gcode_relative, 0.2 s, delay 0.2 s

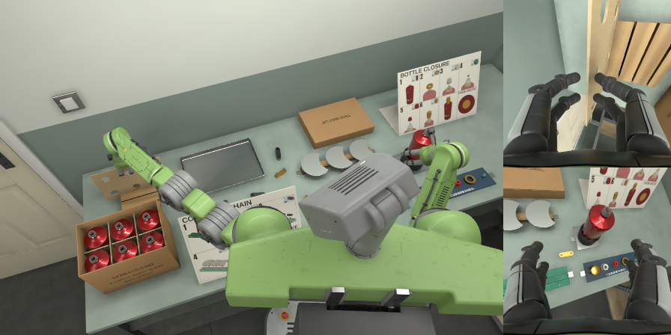R 553 -374 267, 64 -14 -75, 13 -95 29, 126, tips 18 -74 147, 18 74 147, -18 74 147, -18 -74 147. L 534 778 203, 25 32 -91, -88 -33 -36, 20, tips 19 18 147, 18 -18 146, -18 -18 147, -18 18 147. Base. Camera -240 165 1297, 57 8 -82, 5 -100 -6

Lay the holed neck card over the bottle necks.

T2 G91 G1 X0.2 Y-0.2 Z-1.2 A0.0 B0.0 C0.0 S20.4
